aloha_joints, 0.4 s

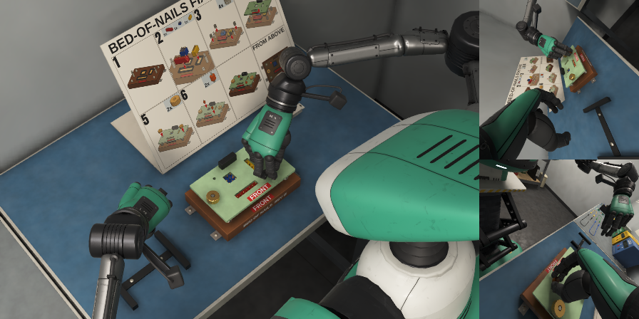R joints 103 59 -97 112 122 -64 -55, 406 -115 76, -3 -1 -100, -18 98 0, 5, tips 15 35 124, 24 54 126, 6 55 125, -10 43 56, -22 42 51. L joints 94 77 -78 127 95 -49 -38, 463 164 142, 44 2 -90, -17 98 -7, 46, tips 15 -17 124, 24 -78 126, 6 -78 126, -10 -40 66, -22 -39 60. Torso joints 237. Camera -102 498 1156, 42 -43 -80, -73 -68 -1
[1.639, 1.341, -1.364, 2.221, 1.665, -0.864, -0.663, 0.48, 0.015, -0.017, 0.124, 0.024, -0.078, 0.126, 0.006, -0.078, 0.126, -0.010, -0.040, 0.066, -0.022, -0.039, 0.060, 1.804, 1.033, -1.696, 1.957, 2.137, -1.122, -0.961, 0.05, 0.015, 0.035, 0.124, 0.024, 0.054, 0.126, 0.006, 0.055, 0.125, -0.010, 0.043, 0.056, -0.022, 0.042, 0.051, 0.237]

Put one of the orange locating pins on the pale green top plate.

[1.639, 1.340, -1.364, 2.220, 1.665, -0.864, -0.663, 0.48, 0.014, -0.016, 0.125, 0.024, -0.078, 0.126, 0.006, -0.078, 0.126, -0.010, -0.040, 0.065, -0.022, -0.039, 0.060, 1.804, 1.033, -1.697, 1.956, 2.136, -1.121, -0.962, 0.08, 0.015, 0.034, 0.124, 0.024, 0.057, 0.126, 0.007, 0.058, 0.125, -0.010, 0.043, 0.056, -0.022, 0.042, 0.051, 0.236]
